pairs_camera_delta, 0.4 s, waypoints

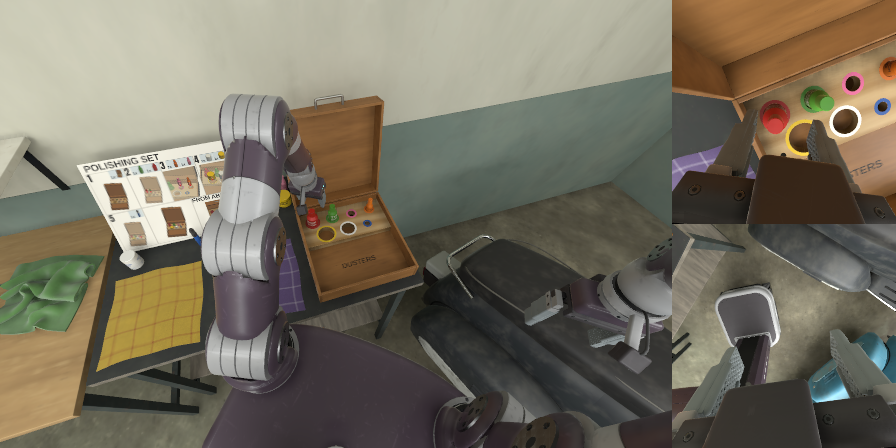R 403 182 480, 0 59 81, 93 29 -21, 94. L -73 -76 867, 9 33 94, 97 20 -16, 54. Base. Head 21 54. Camera 798, 0 -59 -81

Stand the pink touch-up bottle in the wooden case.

R: position x=+0 y=+0 z=+0 rotation rx=+0.0 ry=+0.1 rz=-0.1 | L: position x=-100 y=+0 z=+0 rotation rx=+4.2 ry=+0.8 rz=+1.1 | base forward=+0 left=+0 turn_left=+0.0
